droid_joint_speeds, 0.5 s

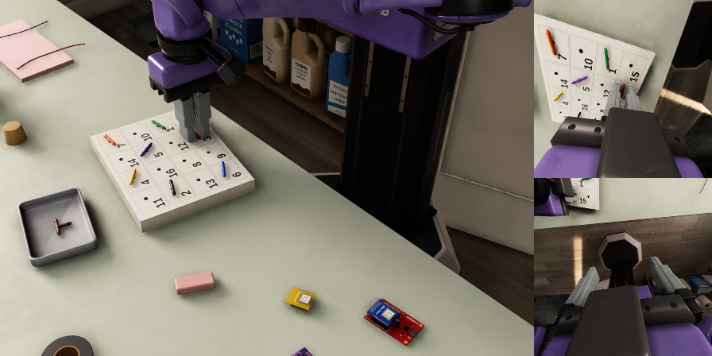R joints 145 37 74 114 100 111 -145, 348 -89 217, 0 0 -100, 0 -100 0, 94. L joints 111 20 72 90 -41 -96 -7, 498 28 33, 0 0 -100, -98 21 0, 13. Torso joints 582. Camera 976 611 579, -56 -52 -65, -68 74 -1

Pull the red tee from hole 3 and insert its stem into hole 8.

[0.00, 0.00, 0.00, 0.00, 0.00, 0.00, 0.00, 0.00, 0.00, 0.00, 0.00, 0.00, 0.00, 0.00, 0.00, 1.00, 0.000]
